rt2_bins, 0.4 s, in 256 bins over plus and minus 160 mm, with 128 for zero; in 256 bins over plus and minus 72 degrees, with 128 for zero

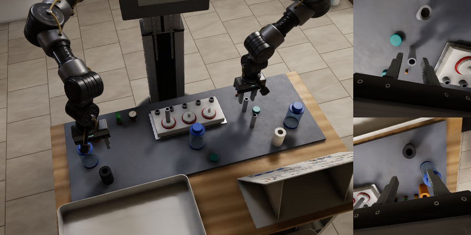R 642 -318 188, 0 0 -100, 10 -99 0, 63. L 457 267 92, 0 0 -100, 10 -99 0, 40. Base. Camera 1305 -131 1200, -59 8 -81, 16 99 -3

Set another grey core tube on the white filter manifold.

0 128 128 128 128 128 128 110 128 128 117 128 128 128 162 128 128 128
